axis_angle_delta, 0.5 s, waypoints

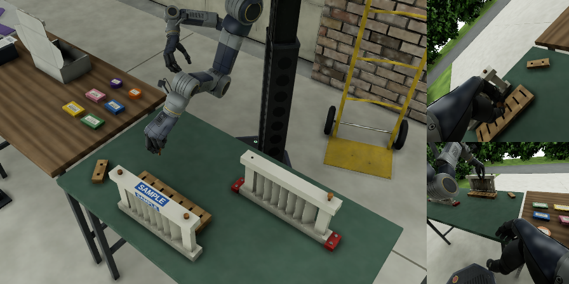R 304 -22 129, -50 41 -76, 64 77 -1, 56, tips 15 11 124, 21 82 126, 4 82 125, -12 83 122, -28 85 109. L 400 528 174, 1 0 -100, -84 -54 -1, 7, tips 15 -35 125, 25 -55 126, 6 -59 126, -10 -42 58, -21 -41 52. Base. Camera 279 1496 1109, -5 -72 -69, -100 8 -2

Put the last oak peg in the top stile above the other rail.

right position: 0.0 0.0 0.0; gripper: 5.6; index: 0.0 0.1 0.0; middle: 0.0 0.0 0.0; ring: 0.0 0.1 0.0; little: 0.0 0.0 0.0
left position: -17.8 4.1 4.7; rotation: -0.02 0.00 1.00 7.3; gripper: 0.0; thumb: 0.1 -0.9 -0.2; index: -0.2 0.4 -0.2; middle: 0.0 0.5 -0.2; ring: 0.1 0.1 0.0; little: 0.0 0.0 0.0
base: 0.0 0.0 0.0
